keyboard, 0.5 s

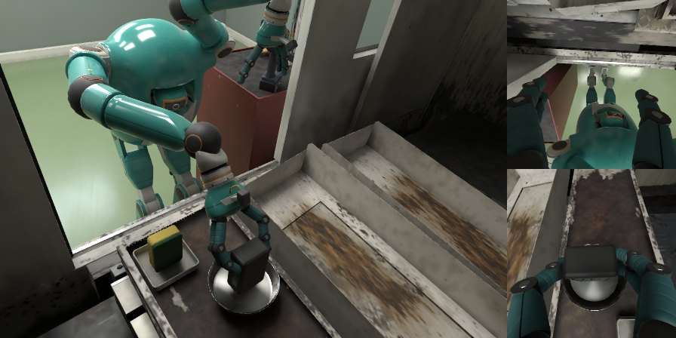R 56 534 382, 46 71 -54, -77 0 -64, 64, tips 0 -42 146, 12 39 147, -12 39 147. L 73 386 879, -7 99 9, -78 0 -63, 126, tips 0 75 145, 12 -74 147, -12 -74 147. Camera 1567, 8 64 76, 99 -12 0

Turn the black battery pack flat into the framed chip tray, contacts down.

R> d37 r79 w32 k6 l5 x15
